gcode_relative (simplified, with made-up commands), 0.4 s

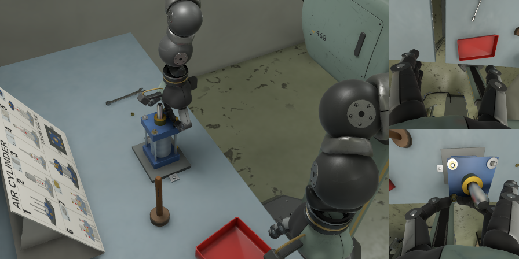R 489 -135 156, 0 0 -100, 5 -100 0, 9, tips 0 -14 129, 23 95 136, 0 12 131, -23 100 131. L 537 401 340, 0 0 -100, 0 -100 0, 126, tips 0 76 145, 23 -74 147, 0 -74 147, -23 -74 147. Base. Camera 866 606 996, -35 -60 -72, -88 47 4

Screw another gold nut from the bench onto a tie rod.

T1 G91 G1 X0.0 Y0.0 Z0.0 A0.0 B0.0 C0.0 S0.0
T1 M100 (thumb) 0.0 3.0 -1.5
T1 M100 (index) 0.0 3.6 -4.1
T1 M100 (middle) 0.0 -4.9 -2.2
T1 M100 (ring) 0.0 0.2 0.1
